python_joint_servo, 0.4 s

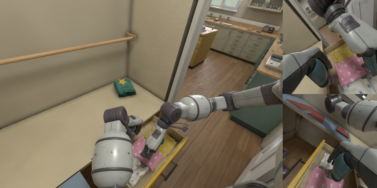R joints 33 38 -61 120 55 -62 -25, 381 27 826, 0 1 -100, 5 100 1, 26, tips 21 35 153, 30 81 155, 6 82 154. L joints 32 29 -41 105 64 -76 -43, 522 21 848, 0 0 -100, -5 100 0, 27, tips 21 -34 153, 30 -81 154, 6 -82 154. Torso joints 563. Base. Camera 226 414 1526, 46 -64 -61, -75 -65 12
right.servo_j([0.576, 0.668, -1.058, 2.097, 0.966, -1.081, -0.438])
right.gripper.move(0.026)
right.move_thumb(0.021, 0.035, 0.153)
right.move_index(0.030, 0.081, 0.155)
right.move_middle(0.006, 0.082, 0.154)
left.servo_j([0.563, 0.511, -0.708, 1.836, 1.114, -1.324, -0.759])
left.gripper.move(0.027)
left.move_thumb(0.021, -0.034, 0.153)
left.move_index(0.030, -0.081, 0.154)
left.move_middle(0.006, -0.082, 0.154)
torso.move(0.563)
base.move(0.000, 0.000, 0.000)

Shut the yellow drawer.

right.servo_j([0.585, 0.710, -1.036, 2.158, 0.998, -1.106, -0.417])
right.move_index(0.030, 0.082, 0.155)
right.move_middle(0.006, 0.082, 0.155)
left.servo_j([0.596, 0.466, -0.656, 1.819, 1.066, -1.312, -0.642])
